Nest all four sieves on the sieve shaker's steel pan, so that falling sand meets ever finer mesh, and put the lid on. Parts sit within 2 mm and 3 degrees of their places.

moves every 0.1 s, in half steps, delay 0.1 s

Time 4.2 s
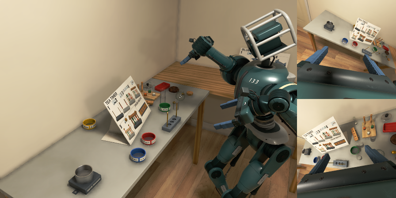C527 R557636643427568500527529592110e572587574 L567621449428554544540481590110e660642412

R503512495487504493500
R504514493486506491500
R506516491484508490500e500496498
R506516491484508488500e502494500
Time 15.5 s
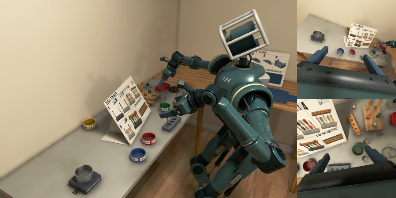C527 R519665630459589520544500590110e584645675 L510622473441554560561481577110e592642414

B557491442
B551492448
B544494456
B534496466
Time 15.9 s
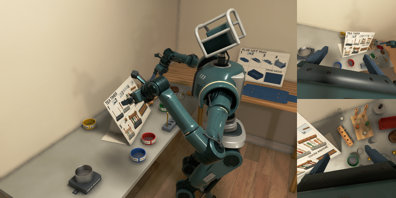C527 R511665650463589526558500582110e582645684 L477621497452555569573481566110e548642425

B522497477
B510499490
hold
hold
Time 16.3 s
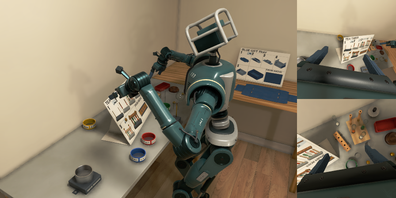C527 R510665655464589527561500579110e582645687 L469621504455554571575481563110e537642429

hold
hold
hold
hold
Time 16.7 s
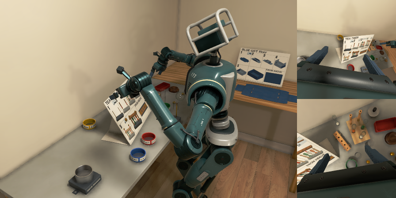C527 R510665655464589528561500579110e582645686 L469621503455554571575481563110e537642429

L503524503500500500494
L507550506
L513576507
L517594508
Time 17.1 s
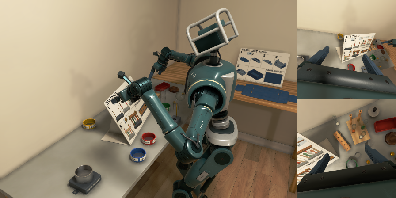C527 R510665655464589528561500579110e582645686 L471631505455554571575481563104e539652431

L517604508497496497500
L517604506493490494500
L517596506488484489500
L514584503485476484500
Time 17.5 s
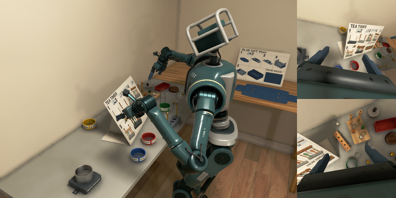C527 R510665655464589528561500579110e582645687 L475654506452559565570481569104e548668435

L512576501484472482500
L512572501482472481500
L510566500482474481500e494484492
L511562498482474481500
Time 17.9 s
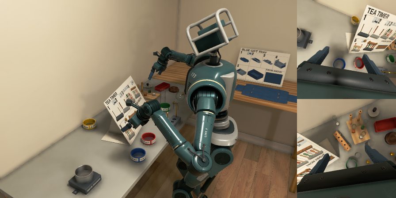C527 R510665655464589528561500579110e582645687 L477670506449573546551483584104e550666433

L511562498482472481500
L513562499482472481500
L512562501483474484500
L514566501483474484500
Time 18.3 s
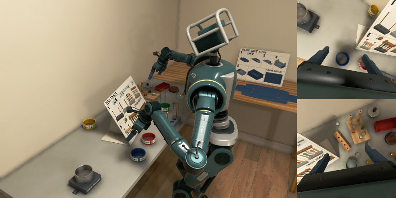C527 R510665655464589528561500579110e582645687 L480684506453584525530489595104e545664434

L514570501484474482500
L514574501484474482500
L516574502487480487500
L514568501490488491500
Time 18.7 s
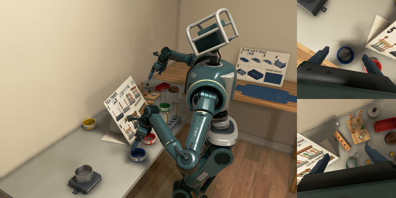C527 R510665655464589528561500579110e582645686 L483700506460592507511498599104e540672441

L508556500495494495500
L502538500
L500518502
L502504500500500500500
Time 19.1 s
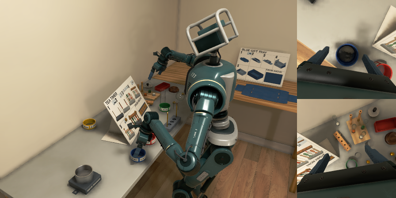C527 R510665655464589528561500579110e582645687 L484709507462593504509500600104e542675442

hold
L500500500
L500504502
L503516505
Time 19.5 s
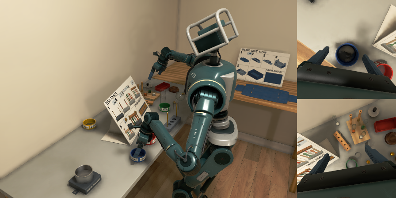C527 R510665655464589528561500579110e582645687 L484709507462593503509500600104e542675442

L506532508502502500500e517516506
L504538507e519516504
L501538502500500500485
L500530500
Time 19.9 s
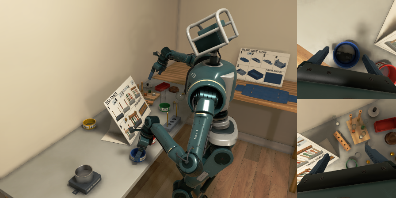C527 R510665655464589528561500579110e582645687 L485717508462592504509499600103e545678443

L500522500
hold
hold
L500500500
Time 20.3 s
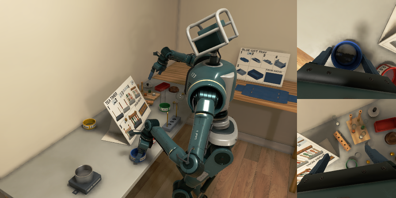C527 R510665655464589528561500579110e582645687 L485720508462592504509499600089e546679443

L500500500500500500481
hold
hold
hold
hold
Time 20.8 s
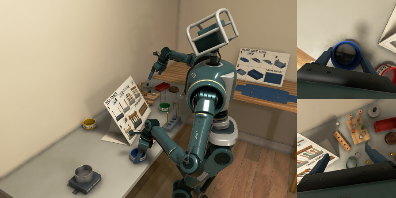C527 R510665655464589528561500579110e582645687 L485720508462593504509499600081e546679443

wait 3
L497478497
L490454491
L467444476500496500500
L443442460500492500500
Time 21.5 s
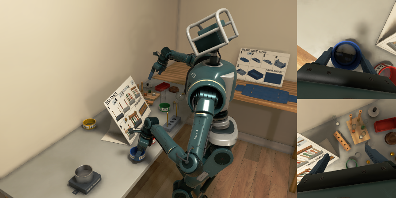C527 R510665655464589528561500579110e582645687 L483713507462592504509499600081e543676442

L428448448500490500500
L422454445500488500500
L423460443500486500500
L421464443500484502500
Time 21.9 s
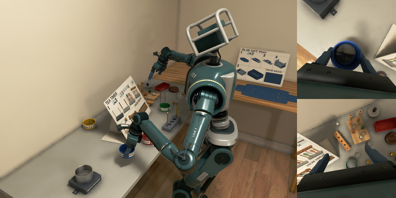C527 R510665655464589528561500579110e582645687 L466702495462593501500499600081e536671442

L421468443500484502500
L420472445500484500500
L426478448500486500500
L431482451498488500500
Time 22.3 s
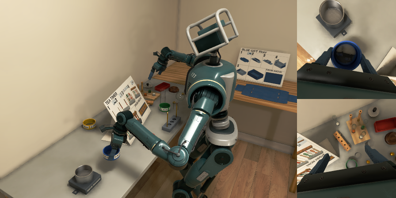C527 R510665655464589528561500579110e582645687 L448695482462593496488499599081e527668445

L447486463498492501500
L465492475500494502500
L482498488
hold
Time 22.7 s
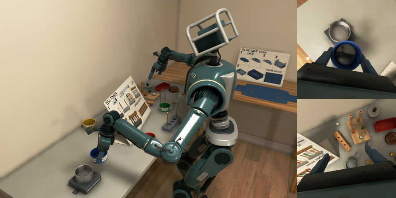C527 R510665655464589528561500579110e582645687 L438693475463593493482500598081e523666448

hold
hold
hold
L483496486500498500500
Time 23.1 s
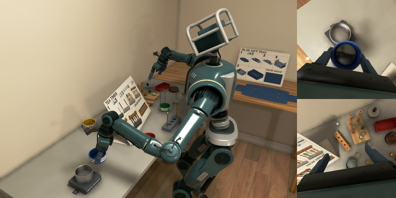C527 R510665655464589528561500579110e582645687 L438693475462592493482500598081e523666448

L464494471500496500500
L449498462500494500500
L444502458498494500500
L453510464498494500500
